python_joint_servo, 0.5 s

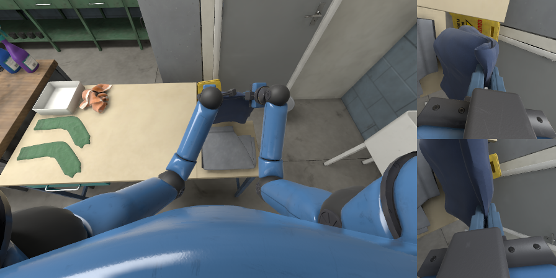R joints 6 14 116 16 -87 -94, 624 -213 1078, 69 20 -70, 72 -1 70, 10. L joints -33 24 101 -22 -86 116, 627 -38 1079, 70 0 -71, 71 -1 70, 14. Torso joints 738. Base. Camera 97 -5 1645, 48 -3 -88, -6 -100 0
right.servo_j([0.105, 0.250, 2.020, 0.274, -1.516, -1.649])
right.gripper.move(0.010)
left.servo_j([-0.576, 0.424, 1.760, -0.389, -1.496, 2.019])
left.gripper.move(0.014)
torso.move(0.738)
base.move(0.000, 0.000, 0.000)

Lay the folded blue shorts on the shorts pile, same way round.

right.servo_j([0.107, 0.213, 1.913, 0.282, -1.332, -1.705])
right.gripper.move(0.006)
left.servo_j([-0.563, 0.403, 1.647, -0.401, -1.333, 2.069])
left.gripper.move(0.008)
